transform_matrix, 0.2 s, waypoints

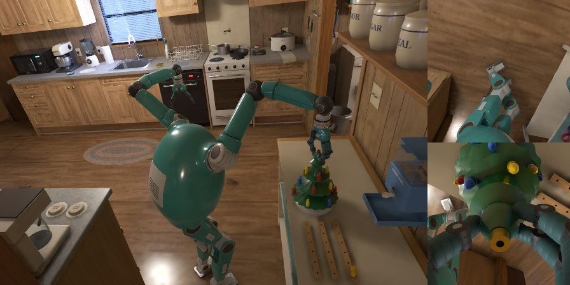R 381 -476 286, -1 0 -100, -14 -99 1, 26, tips 0 -23 145, 12 21 146, -12 20 146. L 237 525 270, 0 0 -100, 89 -46 0, 126, tips 0 75 145, 12 -74 147, -12 -74 147. Base. Camera -457 -1080 1000, 41 74 -53, 83 -55 -12
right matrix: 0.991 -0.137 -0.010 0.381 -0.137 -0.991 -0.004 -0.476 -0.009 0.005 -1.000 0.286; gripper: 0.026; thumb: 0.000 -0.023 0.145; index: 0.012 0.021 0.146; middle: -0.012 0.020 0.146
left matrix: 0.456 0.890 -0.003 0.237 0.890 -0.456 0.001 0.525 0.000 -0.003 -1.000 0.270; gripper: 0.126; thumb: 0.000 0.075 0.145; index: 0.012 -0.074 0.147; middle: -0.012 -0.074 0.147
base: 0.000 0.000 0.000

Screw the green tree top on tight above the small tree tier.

right matrix: 0.986 -0.168 -0.010 0.381 -0.168 -0.986 -0.003 -0.476 -0.009 0.005 -1.000 0.281; gripper: 0.012; thumb: 0.000 -0.001 0.135; index: 0.012 0.002 0.140; middle: -0.012 0.002 0.139
